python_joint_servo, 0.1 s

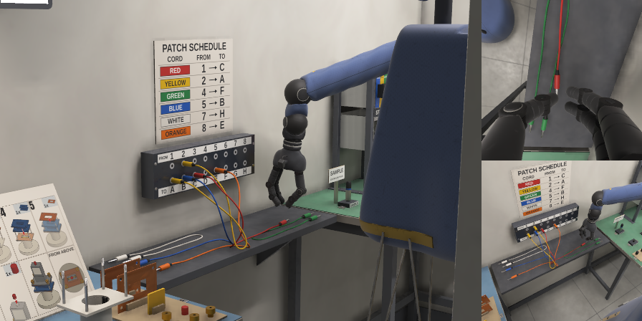R joints 106 55 -121 112 -65 -5 136, 724 -373 900, 14 0 -99, 98 14 14, 12, tips 0 -18 177, 15 17 178, -15 16 178. Torso joints 724. Base. Camera -635 1636 1481, 60 -78 -18, -79 -61 0
arm.servo_j([1.846, 0.957, -2.117, 1.954, -1.135, -0.095, 2.382])
arm.gripper.move(0.012)
arm.move_thumb(0.000, -0.018, 0.177)
arm.move_index(0.015, 0.017, 0.178)
arm.move_middle(-0.015, 0.016, 0.178)
torso.move(0.724)
base.move(0.000, 0.000, 0.000)

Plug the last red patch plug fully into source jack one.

arm.servo_j([1.806, 0.913, -2.126, 1.908, -1.132, -0.056, 2.365])
arm.gripper.move(0.002)
arm.move_thumb(0.000, -0.011, 0.174)
arm.move_index(0.015, 0.012, 0.176)
arm.move_middle(-0.015, 0.011, 0.176)
